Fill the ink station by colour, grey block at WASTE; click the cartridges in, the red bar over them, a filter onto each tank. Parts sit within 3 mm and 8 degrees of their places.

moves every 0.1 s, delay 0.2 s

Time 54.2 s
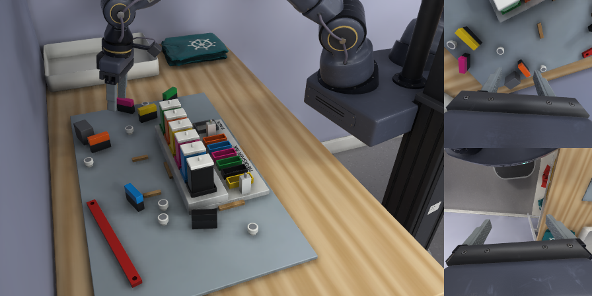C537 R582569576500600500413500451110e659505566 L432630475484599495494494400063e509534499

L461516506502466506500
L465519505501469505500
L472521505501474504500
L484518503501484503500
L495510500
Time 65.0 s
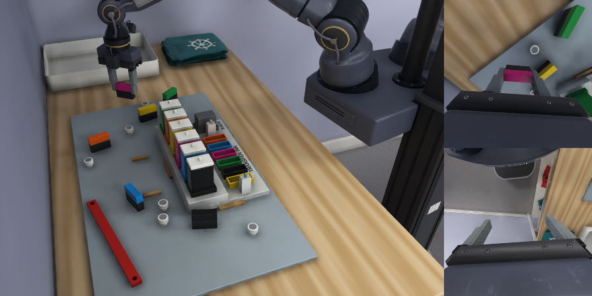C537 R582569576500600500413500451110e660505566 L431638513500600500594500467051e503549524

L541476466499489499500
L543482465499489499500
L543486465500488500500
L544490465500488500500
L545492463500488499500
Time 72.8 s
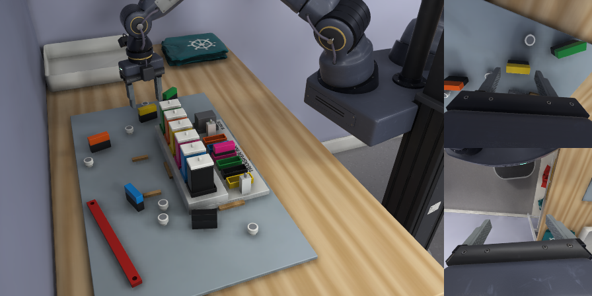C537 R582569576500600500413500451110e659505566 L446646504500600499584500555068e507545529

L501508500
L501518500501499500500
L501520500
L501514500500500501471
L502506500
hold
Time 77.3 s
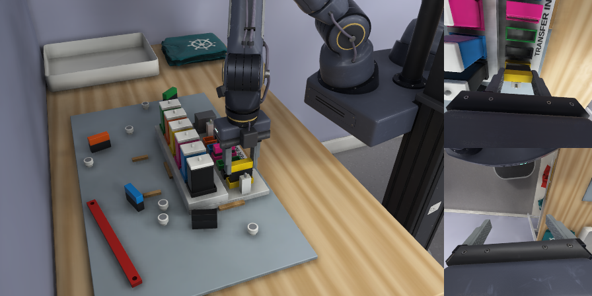C537 R582569576500600500413500451110e659505566 L509645430500600500594500535051e515530484

L501501500500501500500
L500504499
L500507499
L501509500
L501510500
L501511500
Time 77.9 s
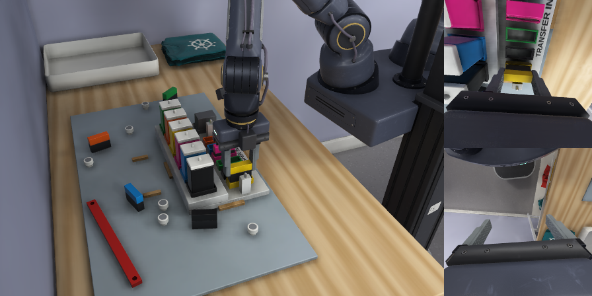C537 R582569576500600500413500451110e659505566 L509647430501600500594499534051e513532484

L501513500
L501514500
L501512500
hold
hold
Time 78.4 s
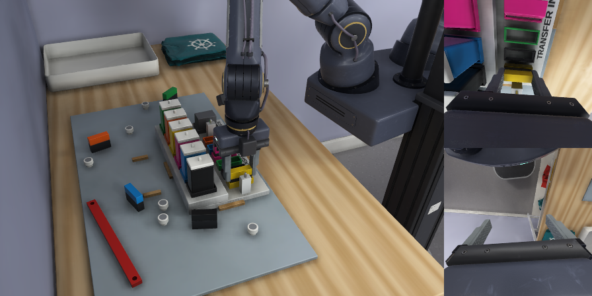C537 R582569576500600500413500451110e659505566 L509650430500600500594500534051e512534482

L501506500
L501502500500500500511
L501501500
hold
hold
hold
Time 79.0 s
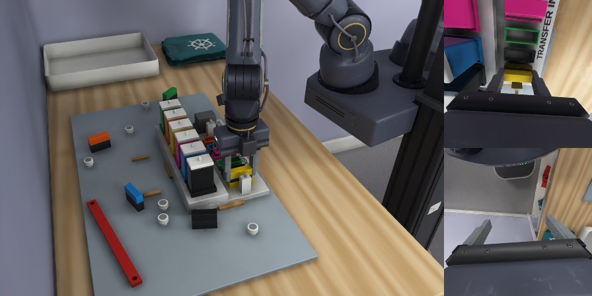C537 R582569576500600500413500451110e659505566 L509650430500600500594500534051e512534482

hold
L501496500
L501486500
L501474500500501500500
L499459498500502500500
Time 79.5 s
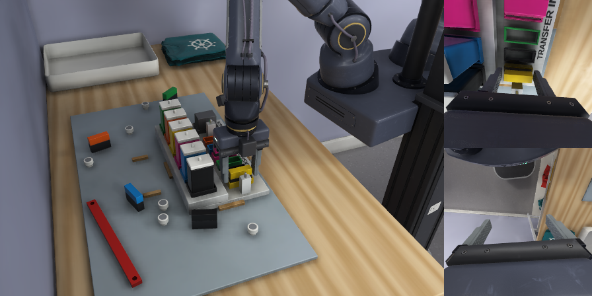C537 R582569576500600500413500451110e659505566 L509650430500600500594500534062e512534482

L496449493500503500506
L491451483501506500500
L484462473501508500500
L478486463500509500500
L474510458500511500500
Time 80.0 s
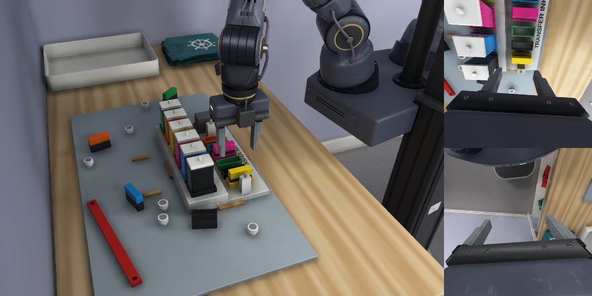C537 R582569576500600500413500451110e659505566 L507629427500600500596500529067e522523487

L475526458500511500500
L477533461500510500500
L483536471500508501500
L489536481500506501500e486534480
L495525491
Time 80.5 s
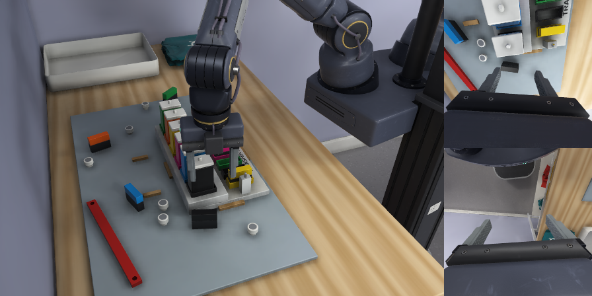C537 R582569576500600500413500451110e659505566 L493634406501600501599499511068e510540474

L499514497
L501505499
hold
hold
hold
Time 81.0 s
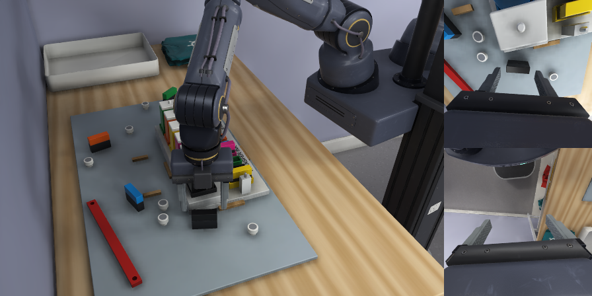C537 R582569576500600500413500451110e660505566 L490645400501600501600499505068e506550467

hold
L501505501
L501511501499500500500
L501515501
L500516501
L501513500
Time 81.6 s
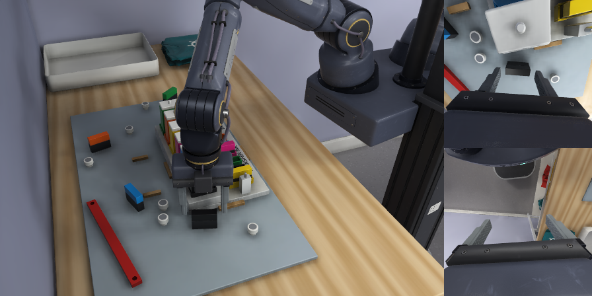C537 R582569576500600500413500451110e659505566 L490649400500600500600500505068e505552467

L501509500
hold
L501500500
L501499500500500501471
hold
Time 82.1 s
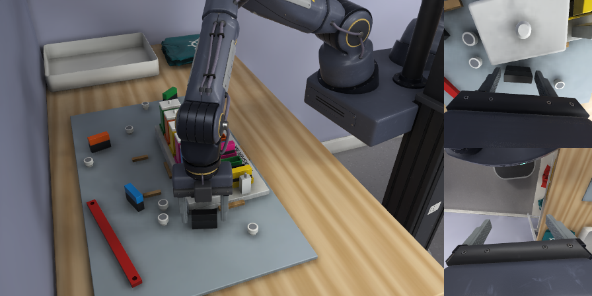C537 R582569576500600500413500451110e659505566 L490654401501600500600499505068e504555466

hold
hold
hold
hold
L501497500
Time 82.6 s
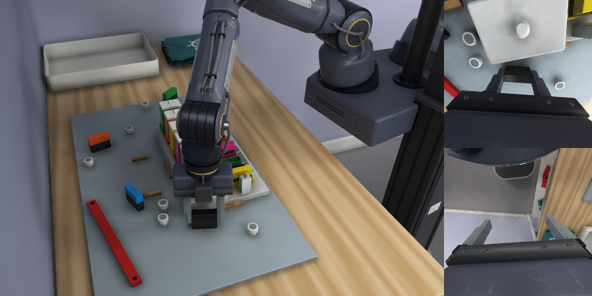C537 R582569576500600500413500451110e659505566 L490654401500600500600500505051e504555466

L501488500
L501476501
L502462503500499500500
L504451506500497500500
L506449513500496500500
L509453520500495500500
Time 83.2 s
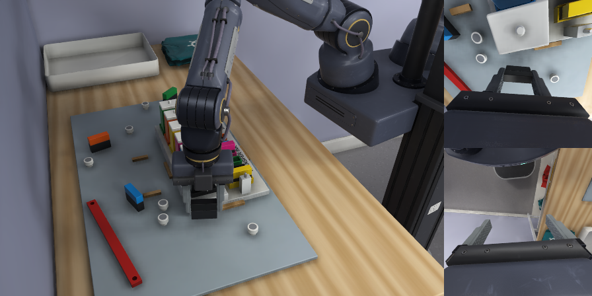C537 R582569576500600500413500451110e659505566 L490644401500600500600500506051e506549468

L513460529500494499500
L516468538500493499500e521465532
L519480544500491500500e526466532
L521492547501491500500
L520509545501491500500
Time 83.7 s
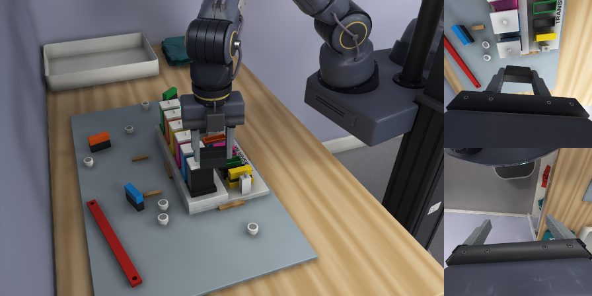C537 R582569576500600500413500451110e659505566 L495621414500600499599500516051e516529482

L517524540500492500500
L513536529500494499500
L508543518500496499500
L505543510500497500500
L504535504
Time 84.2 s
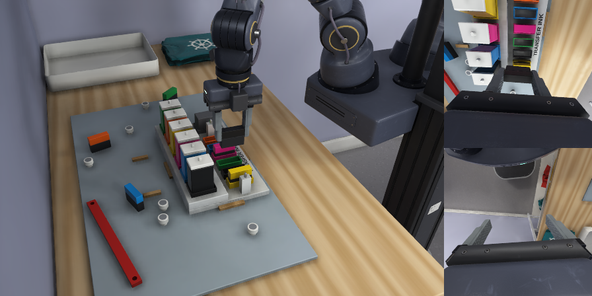C537 R582569576500600500413500451110e659505566 L505629436500600499595500531051e526519491

L503522501500499501500
L501511500
L501504500500500500500
hold
hold
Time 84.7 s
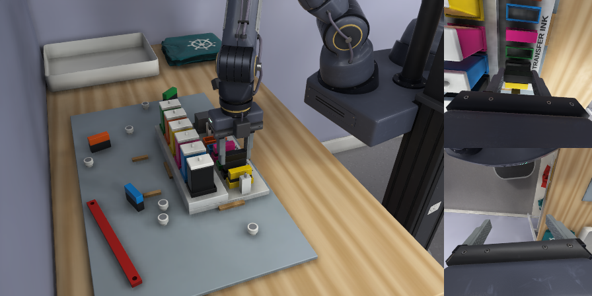C537 R582569576500600500413500451110e659505566 L506645438500600499594500534051e517527489

L501504500
L501509500501500500500
L501509499
L501507499
L501508499
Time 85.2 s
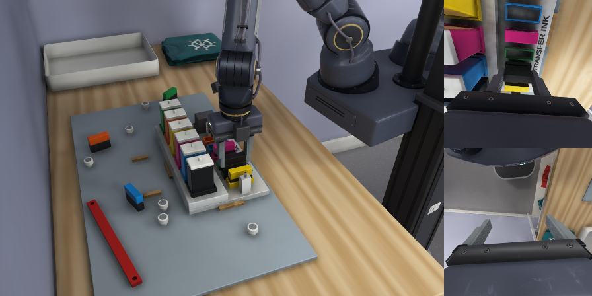C537 R582569576500600500413500451110e659505566 L506648438500600500594500534051e515529488

L501509500
L501511500
L501512500
L501510499
hold
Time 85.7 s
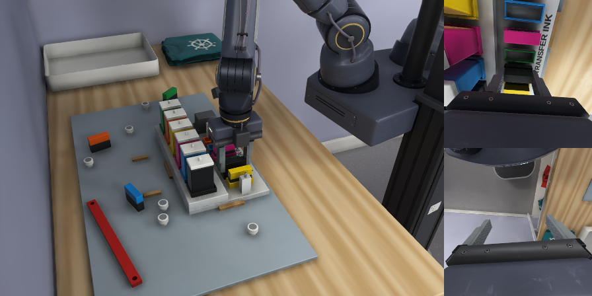C537 R582569576500600500413500451110e659505566 L506651438500600500594500534051e513531487

hold
L501505500
L501501500500500500511
hold
L501500499
hold
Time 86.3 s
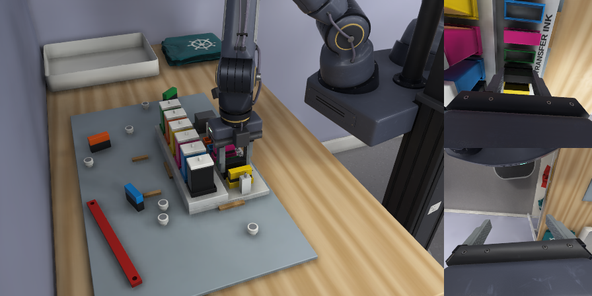C537 R582569576500600500413500451110e659505566 L506651438500600500594500534051e513531487

hold
hold
L501497500
L501486500
L501473500
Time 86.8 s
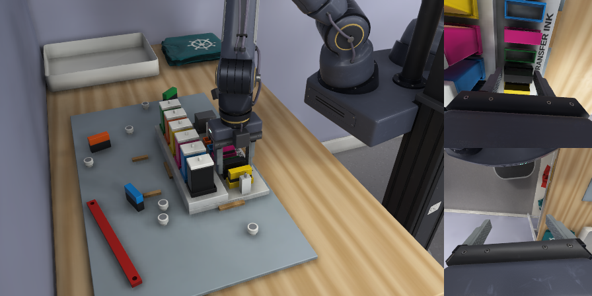C537 R582569576500600500413500451110e659505566 L506651438500600500594500534062e513531487

L501457501500503500500
L499447500500506500506
L489445495500512500500
L477454490500518499500
L462471484500525499500
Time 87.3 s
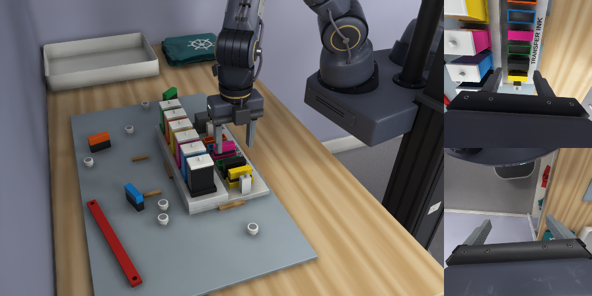C537 R582569576500600500413500451110e659505566 L506633438500600500595500530062e525520491

L450490479500530500500
L446505477500532500500
L446512478501533500500
L447516479501533500500
L448518478500532501500
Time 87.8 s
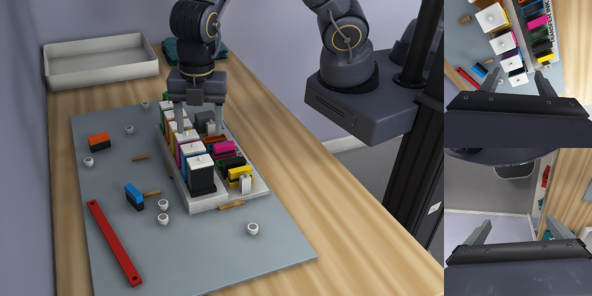C537 R582569576500600500413500451110e659505566 L484621430501600500599499483068e519525489

L451524480500530501500
L457531482500528501500
L468537487500522501500
L481537492500514501500
L491527496500507501500
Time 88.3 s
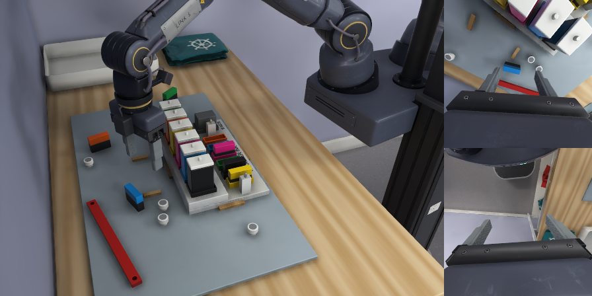C537 R582569576500600500413500451110e660505566 L457633419501600500573499432068e503549476

L498515498
L500505500
hold
hold
L501505500500500501500
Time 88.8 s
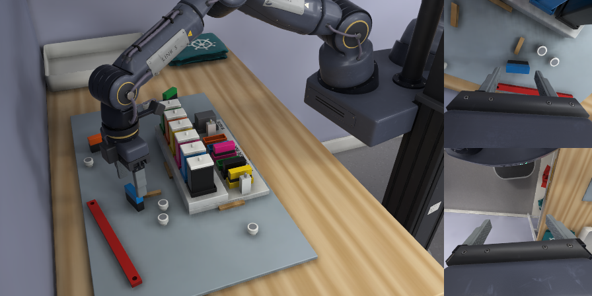C537 R582569576500600500413500451110e660505566 L451646417501600500563499423068e500559472

L501511500
L502514500
L502514500e496510501
L501513500
L500508500500500501471
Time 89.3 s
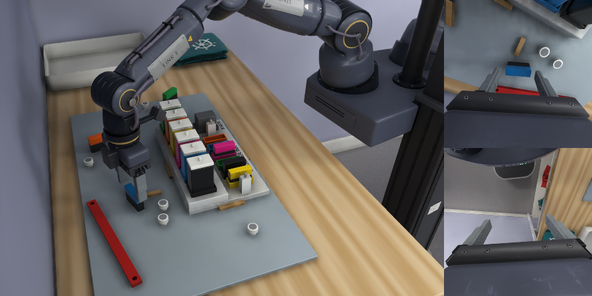C537 R582569576500600500413500451110e660505566 L451650417500600500563500423068e499561471

L501504500
hold
hold
L501499500
hold
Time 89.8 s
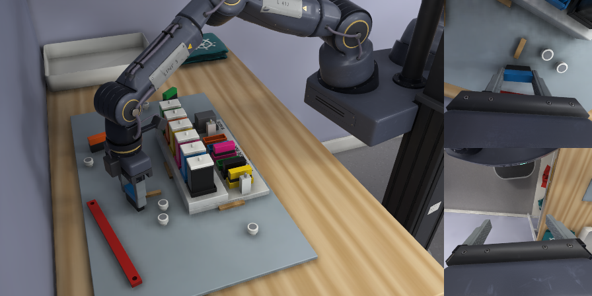C537 R582569576500600500413500451110e660505566 L451654417499600500563500423052e498564471

L501497500
L502487500
L503474501500499500500
L506460505500494500500
L511452510500489500500
L519451518500485500500
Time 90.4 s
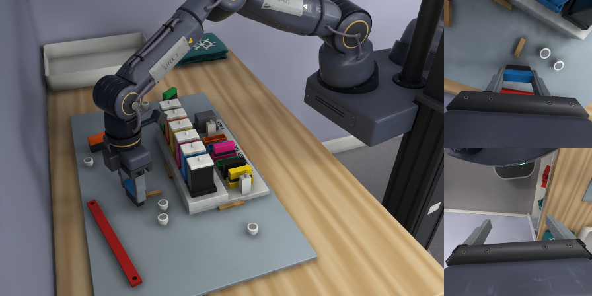C537 R582569576500600500413500451110e660505566 L451649417499600500564500423051e499560472

L525457525500481500500
L531465531500477499500
L536473535500474499500
L538481537500473500500e529462530
L540486538500472500500
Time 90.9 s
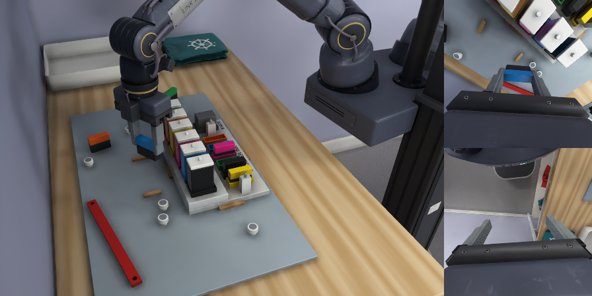C537 R582569576500600500413500451110e659505566 L462626428499600499584500446051e508537485

L540492539500472499500
L540499539501472499500
L539510538501473500500
L537520535500474500500
L529532528500478499500
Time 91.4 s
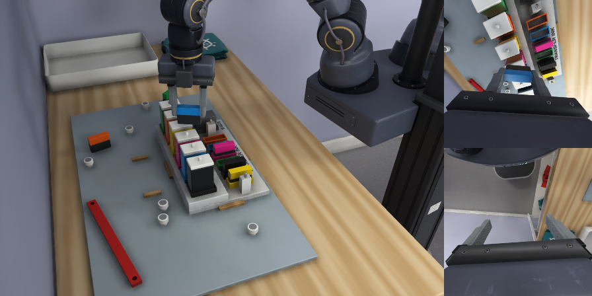C537 R582569576500600500413500451110e659505566 L483620448500600499600500496051e528517496

L520540520500483499500
L513542512500489500500
L506535505500494501500
L504525501
L502513500
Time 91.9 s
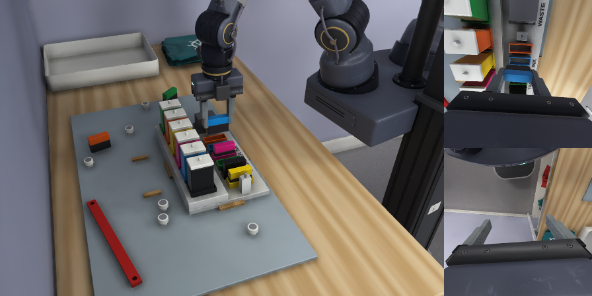C537 R582569576500600500413500451110e659505566 L497638462500600499595500532051e528518500

L502504500500500500500
L501500500
hold
hold
L501504500501500500500
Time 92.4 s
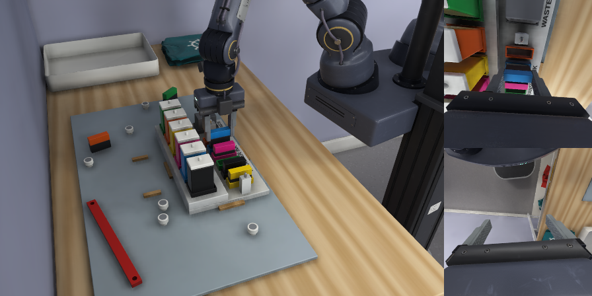C537 R582569576500600500413500451110e659505566 L498646462500600499594500534051e521522500

L502509500
L501509499
L501508500
L501509500
L501510500
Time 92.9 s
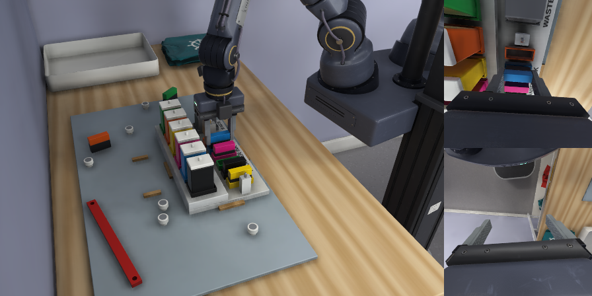C537 R582569576500600500413500451110e659505566 L498649462500600500594500534051e519524499

L501512500500501500500
L501514500
L501511500
hold
hold
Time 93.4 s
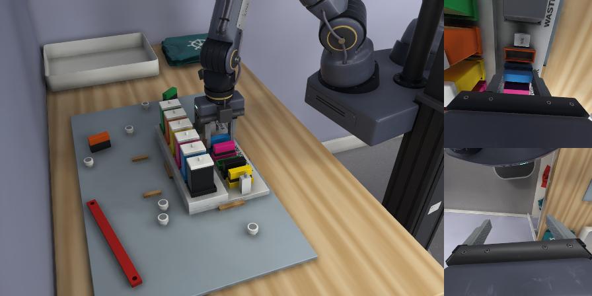C537 R582569576500600500413500451110e659505566 L498651462500600500594500534051e517526498

L501506500
L501502500500500499511
L501501500
hold
hold
hold
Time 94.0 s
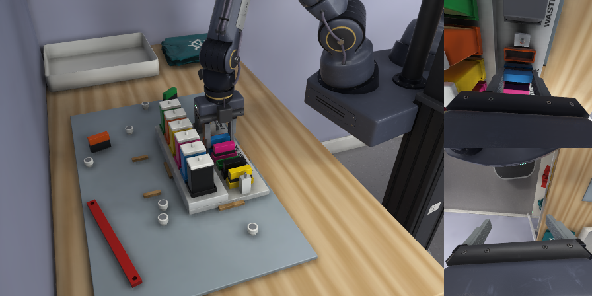C537 R582569576500600500413500451110e659505566 L498651462500600500594500534051e518525498

hold
L501496500
L501485500
L501473500
L499458500500500501500
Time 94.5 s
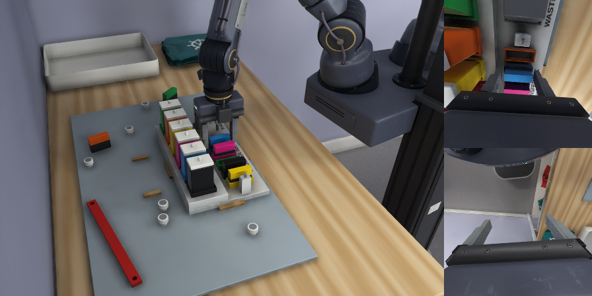C537 R582569576500600500413500451110e659505566 L498650462501600500594499534062e517526499

L494448501500499501506
L479452502500498500500
L464463502500496499500
L450478503500495499500
L443493504500496500500
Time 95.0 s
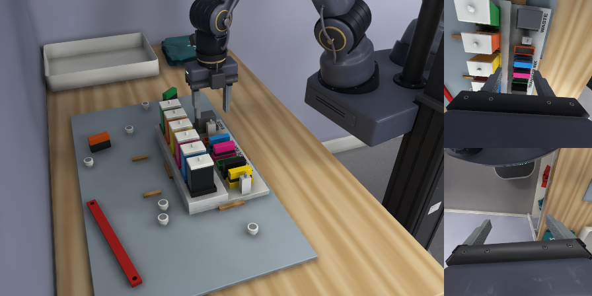C537 R582569576500600500413500451110e659505566 L491627463500600500593500536062e534514499

L442503504500496500500
L442507504500495501500
L441508504500495501500
L442508504500495501500
L442509504501496501500
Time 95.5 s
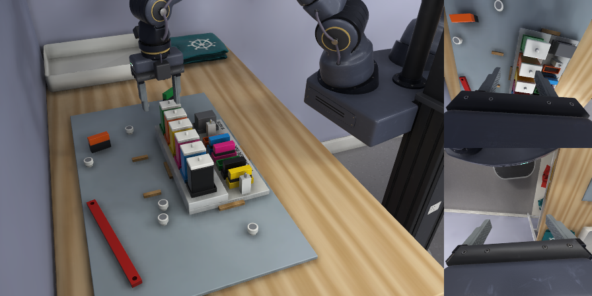C537 R582569576500600500413500451110e659505566 L460625465501600500590500545068e516527508

L442510504501496501500
L446516504500495501500
L451523504500496501500
L464531502500497501500
L477535501
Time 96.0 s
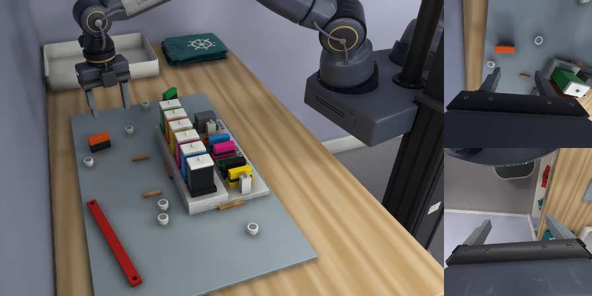C537 R582569576500600500413500451110e660505566 L429632468501600500585499552068e498552504

L489526500501499501500
L496515500
L500505500
L501501500500500501500
hold
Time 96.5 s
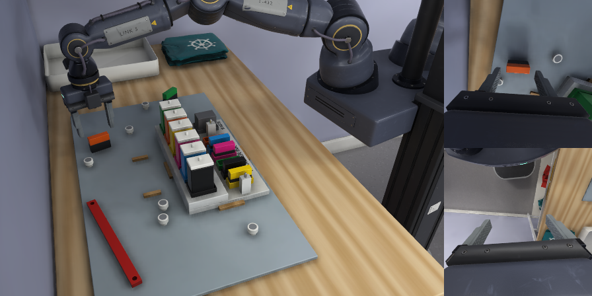C537 R582569576500600500413500451110e660505566 L420645469501600501584499554068e491572497

hold
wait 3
L503499500
hold
hold
hold
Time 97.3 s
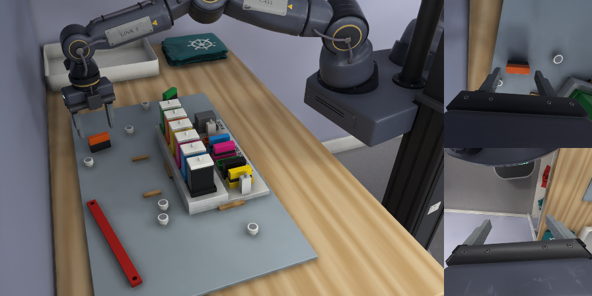C537 R582569576500600500413500451110e660505566 L420646469500600501584499554068e491571497

L501509499499499500500
L501518499
L501519499
L501514499
L502507500
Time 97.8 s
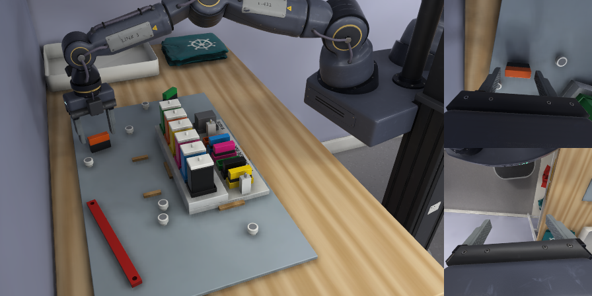C537 R582569576500600500413500451110e660505566 L420651469501600500584500555068e491574497

L501501500
hold
L502499500500500500471
L502499500
hold
hold
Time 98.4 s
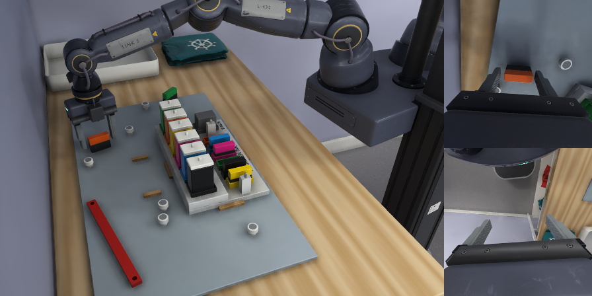C537 R582569576500600500413500451110e660505566 L420654469501600500584500555068e490576497

hold
hold
hold
hold
L502497500
L502487500
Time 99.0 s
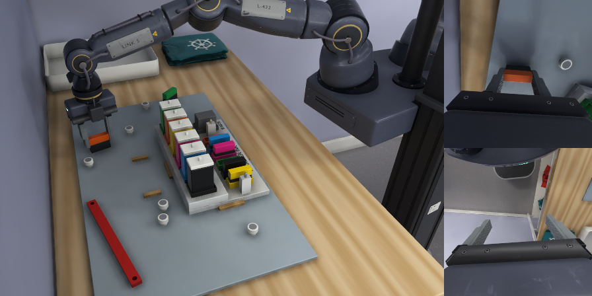C537 R582569576500600500413500451110e660505566 L420654469501600500584500555051e490576497

L503474500
L510461500e506471511
L520454500500502500500e510459517
L530455501500503500500e516451520
L539461501500503500500
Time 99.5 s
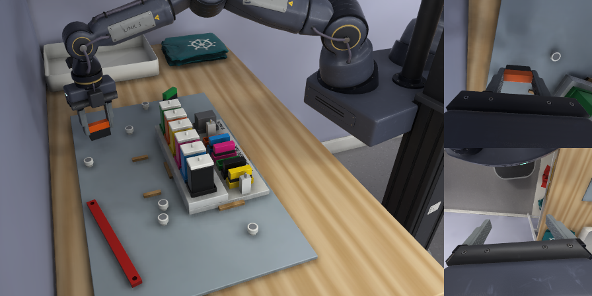C537 R582569576500600500413500451110e660505566 L423642469500600500584500554051e492568500

L545466500500504500500
L549473501500504499500
L552478501500504499500
L553482501500504499500
L554486501500504499500
